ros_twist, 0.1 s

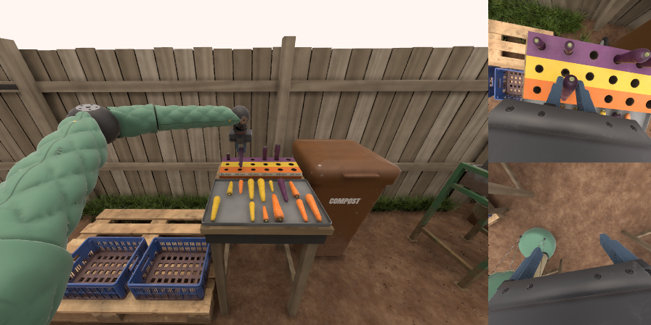R 426 -606 294, 0 0 -100, 0 -100 0, 110. L 947 206 150, 33 5 -94, 14 -99 0, 25. Base. Head 12 27. Camera 148 17 499, 87 19 -46, 21 -98 0

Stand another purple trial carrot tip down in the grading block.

right_twist: {linear: {x: 0.000, y: 0.000, z: 0.000}, angular: {x: 0.00, y: 0.00, z: 0.00}}
right_gripper: {position: 0.110}
left_twist: {linear: {x: 0.118, y: -0.071, z: 0.034}, angular: {x: 0.13, y: -0.69, z: 0.00}}
left_gripper: {position: 0.020}
cmd_vel: {linear: {x: 0.000, y: 0.000}, angular: {z: 0.00}}
head: {pan: 0.00, tilt: 0.00}
